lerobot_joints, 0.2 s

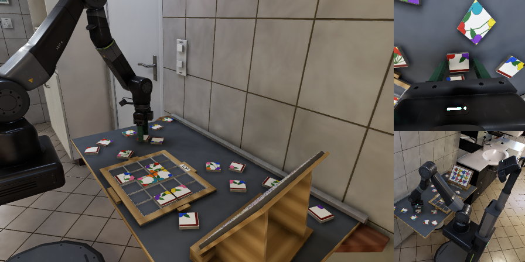R joints -17 53 94 0 33 58, 526 74 33, 0 0 -100, 66 75 0, 65. Torso joints 466. Base. Camera 98 -869 500, 56 72 -40, 80 -60 4
{"j1.pos": -16.9, "j2.pos": 52.8, "j3.pos": 94.1, "j4.pos": 0.2, "j5.pos": 33.2, "j6.pos": 58.4, "grip.pos": 60, "t1.pos": 465.7, "forward.pos": 0.0, "left.pos": 0.0, "turn_left.pos": 0.0}

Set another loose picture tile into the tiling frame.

{"j1.pos": -16.7, "j2.pos": 53.2, "j3.pos": 94.2, "j4.pos": 0.3, "j5.pos": 32.7, "j6.pos": 58.0, "grip.pos": 60, "t1.pos": 465.7, "forward.pos": 0.1, "left.pos": 0.2, "turn_left.pos": 0.0}
